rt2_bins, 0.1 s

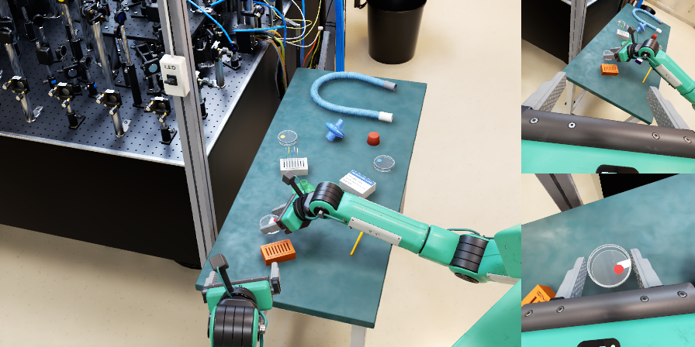R 840 -101 23, 70 28 -66, 37 -93 1, 59. L 557 214 316, 65 -62 -44, -64 -76 13, 110. Base. Camera -122 713 1332, 57 -47 -67, -67 -74 -5

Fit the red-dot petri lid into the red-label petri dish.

0 128 128 128 128 128 128 78 128 128 128 128 128 128 0 128 128 128
